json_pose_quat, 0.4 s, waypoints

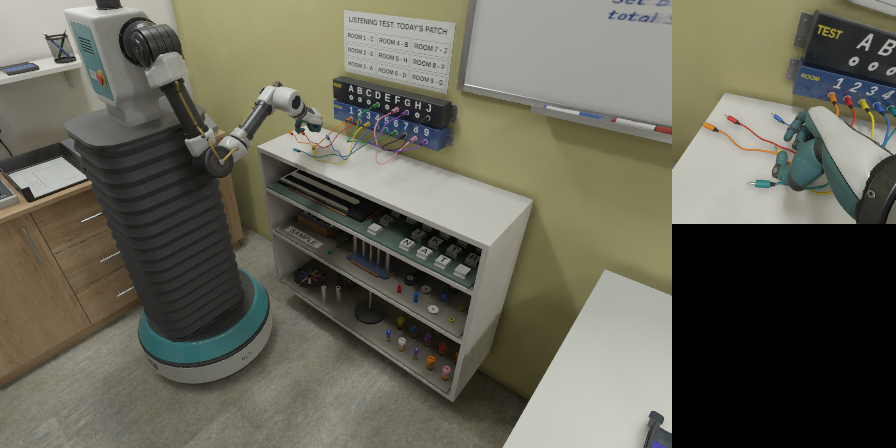R 464 -245 933, 13 38 -91, 97 -22 5, 8, tips 18 31 106, 18 64 107, 7 43 74, -10 40 66, -21 39 60. Base. Camera -515 -1324 1549, 58 56 -58, 68 -73 -3
{"arm": {"position": [0.464, -0.245, 0.933], "rotation": [0.110, -0.763, -0.613, -0.176], "gripper": 0.008, "thumb": [0.018, 0.031, 0.106], "index": [0.018, 0.064, 0.107], "middle": [0.007, 0.043, 0.074], "ring": [-0.010, 0.040, 0.066], "little": [-0.021, 0.039, 0.060]}, "base": [0.000, 0.000, 0.000]}

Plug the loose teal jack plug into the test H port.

{"arm": {"position": [0.425, -0.227, 0.875], "rotation": [0.147, -0.663, -0.712, -0.178], "thumb": [0.018, 0.030, 0.106], "middle": [0.006, 0.044, 0.074], "little": [-0.021, 0.039, 0.059]}}
